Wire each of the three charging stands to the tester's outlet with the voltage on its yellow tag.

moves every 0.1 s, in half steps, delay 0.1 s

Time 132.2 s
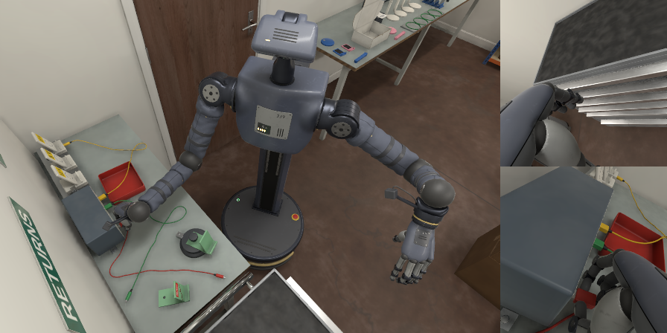C553 R383766381479597485435498576006t519532607i521560609m507546563r490543556l478542551e447736439 L609696323500600500532500595096t515512623i521394624m504394625r487393622l472396602e653696399

R500500500500506500500
R500500500500506500500
R500500500500506500500
R500500500500506500500t502511494
hold
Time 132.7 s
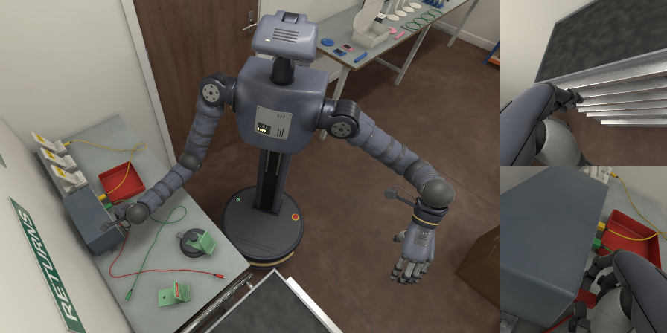C553 R383766381479597487440498580006t519532607i521560609m507546563r490543556l478542551e447735437 L609696323500600500532500595096t515512623i521394624m504394625r487393622l472396602e653696399

R500500500500502500500
hold
hold
hold
R498500499501500498500
R498500496502498497500
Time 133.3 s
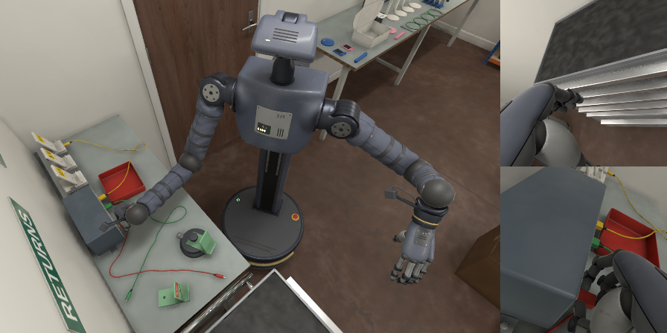C553 R383766381479597487441498581006t520532607i521560609m507546563r490543556l478542551e447735436 L609696323500600500532500595096t515512623i521394624m504394625r487393622l472396602e653696399

R496500495
R494500494503500499500
R494500494502502501500t502512494i500486492
R494498494501504503500t502515492i500484490
R495500492t502517491i500482488
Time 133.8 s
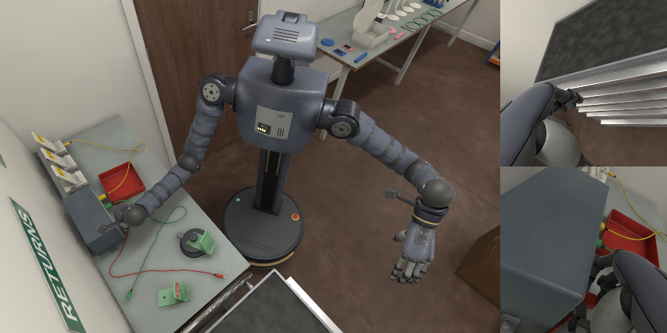C553 R382767381480597489441497581006t519532607i523559609m507546563r490543556l478542551e446734434 L609696323500600500532500595096t515512623i521394624m504394625r487393622l472396602e653696399

Rt503519489i500480486
Rt504521487i502479485
R496500500t504524485i504477484
Ri505478485
Rt503523485
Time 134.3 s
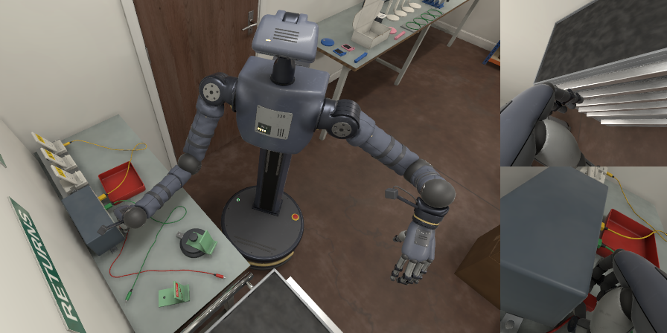C553 R382767380479597489442496581006t520531607i518559608m507546563r490543556l478542551e446734434 L609696323500600500532500595096t515512623i521394624m504394625r487393622l472396602e653696399

hold
hold
hold
Rt501522486i505479486
hold
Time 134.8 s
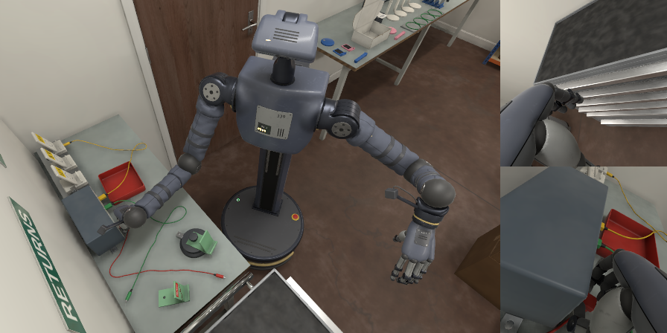C553 R382766380479597489442496581006t521531607i518559608m507546563r490543556l478542551e446734434 L609696323500600500532500595096t515512623i521394624m504394625r487393622l472396602e653696399

hold
hold
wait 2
R493500500
hold
R492498502i505480486
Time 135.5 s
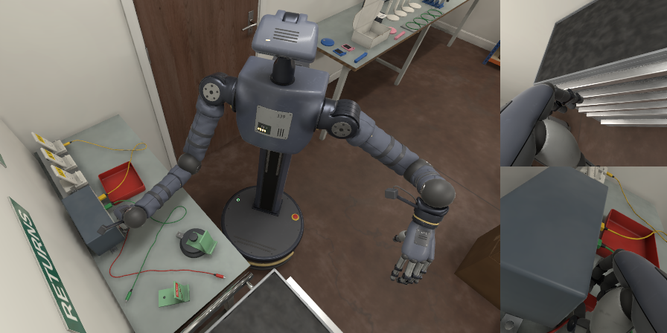C553 R382766380479597489442496581006t521531607i518559609m507546563r490543556l478542551e446734434 L609696323500600500532500595096t515512623i521394624m504394625r487393622l472396602e653696399

R489498502
hold
R488498500
hold
hold
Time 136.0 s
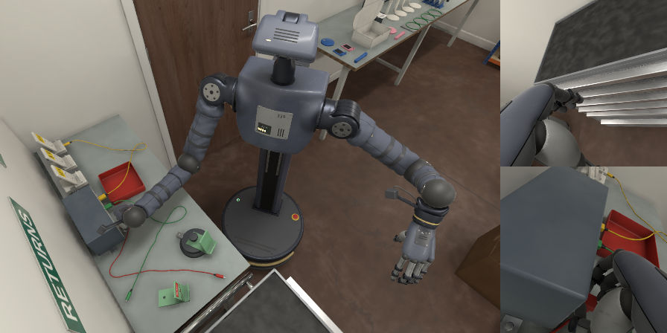C553 R382766380479597489442496581006t519532607i518560609m507546563r490543556l478542551e446733434 L609696323500600500532500595096t515512623i521394624m504394625r487393622l472396602e653696399

hold
hold
hold
hold
hold
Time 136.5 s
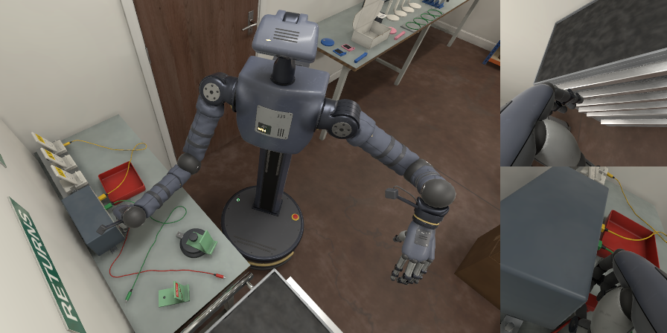C553 R382766380479597489442496581006t519532607i518560609m507546563r490543556l478542551e446733434 L609696323500600500532500595096t515512623i521394624m504394625r487393622l472396602e653696399

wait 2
R490500501500502500500
R489500502500504500500
R486500503502504501500
R486502503
hold
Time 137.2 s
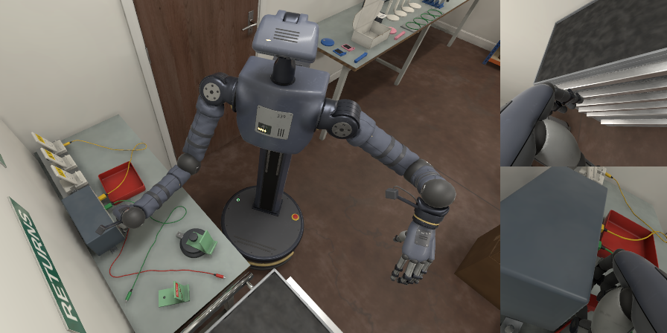C553 R381766380479597491443496582006t517532607i518560609m507546563r490543556l478542551e446733433 L609697323500600500532500595096t515512623i521394624m504394625r487393622l472396602e653696399

hold
hold
R489504502
R487506501500502500500
hold
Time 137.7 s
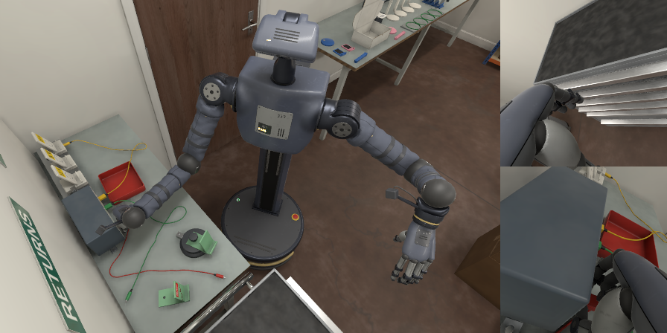C553 R381767380479597490443496582006t517532607i518560609m507546563r490543556l478542551e446733433 L609697323500600500532500595096t515512623i521394624m504394625r487393622l472396602e653696399

hold
hold
hold
R494500501
R501498503
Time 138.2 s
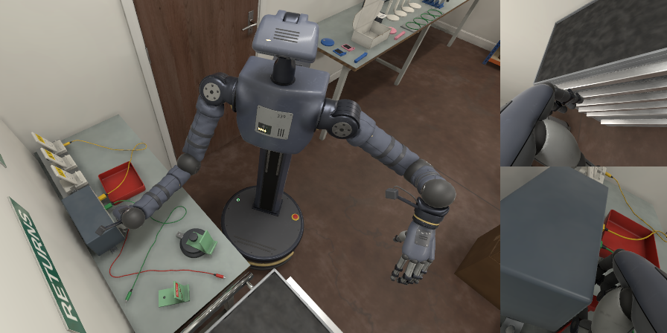C553 R381767380479597490443496582006t517532607i518560609m507546563r490543556l478542551e446733433 L609697323500600500532500595096t515512623i521394624m504394625r487393622l472396602e653696399

R504498505
R506498509498500499500
R507498512498494499500
R509502513498490499500t500518489i504483490
R508506514497486498500t499513492i503487493m500500499r500501499l500500499
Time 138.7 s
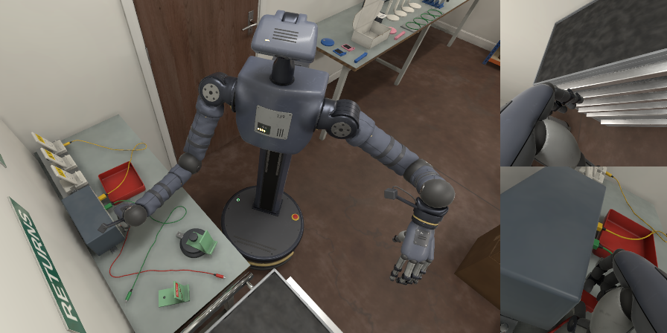C553 R383767382480597489440497580006t520531607i518559609m507546563r490543556l478542551e447735437 L609696323500600500532500595096t515512623i521394624m504394625r487393622l472396602e653696399

R507508519495484497500t499510494i502490495e501514543
R503522521496486500500
R500536522497490501500i500489494
R499540516498496499500
R499536509
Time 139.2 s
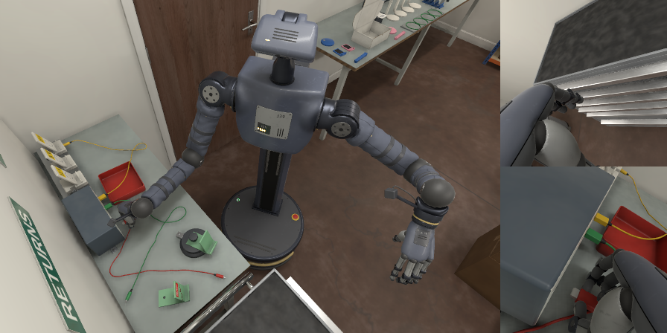C553 R384773387482597483432500573006t519532607i518560609m507546562r490544555l478542550e449738446 L609696323500600500532500595096t515512623i521394624m504394625r487393622l472396602e653696399

R500530504
R499522502
R500510500
R502506501t500512494i503486493m500500501r500500501l500500501
Rt499515492i503484490
